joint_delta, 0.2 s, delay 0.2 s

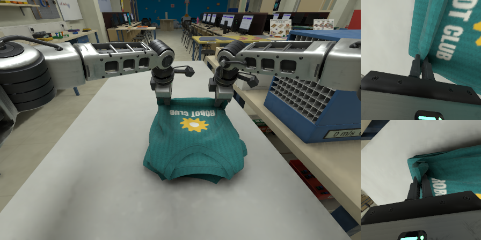R joints 105 16 -111 61 -88 64 136, 652 -112 896, 44 0 -90, -90 -1 -44, 7. L joints 102 12 -105 58 88 -68 -41, 652 81 896, 44 0 -90, -90 -1 -44, 7. Torso joints 289. Base. Head 3 35. Camera 128 4 1178, 81 4 -58, 5 -100 0

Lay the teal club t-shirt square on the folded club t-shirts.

R494494501485502499492498 L495494501486501501492499 B500500500 E500500
